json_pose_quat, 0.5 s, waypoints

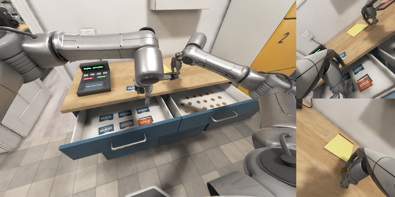R 699 -368 196, 0 0 -100, 100 2 0, 8, tips 17 35 122, 18 70 124, 7 48 71, -11 46 63. L 497 -112 215, 0 0 -100, -100 -2 0, 36, tips 13 -15 126, 17 -87 127, 7 -47 80, -11 -43 71. Camera 136 -25 552, 70 -20 -68, -27 -96 0
{"right": {"position": [0.699, -0.368, 0.196], "rotation": [0.001, 0.701, 0.713, 0.000], "gripper": 0.008, "thumb": [0.017, 0.035, 0.122], "index": [0.018, 0.070, 0.124], "middle": [0.007, 0.048, 0.071], "ring": [-0.011, 0.046, 0.063]}, "left": {"position": [0.497, -0.112, 0.215], "rotation": [0.002, -0.712, 0.702, 0.000], "gripper": 0.036, "thumb": [0.013, -0.015, 0.126], "index": [0.017, -0.087, 0.127], "middle": [0.007, -0.047, 0.080], "ring": [-0.011, -0.043, 0.071]}}

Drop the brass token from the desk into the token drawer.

{"right": {"position": [0.612, -0.427, 0.205], "rotation": [0.000, 0.701, 0.713, -0.001], "gripper": 0.000, "thumb": [0.017, 0.040, 0.121], "index": [0.019, 0.064, 0.122]}, "left": {"position": [0.497, -0.113, 0.215], "thumb": [0.014, -0.015, 0.126], "index": [0.016, -0.087, 0.128], "middle": [0.007, -0.047, 0.079]}}
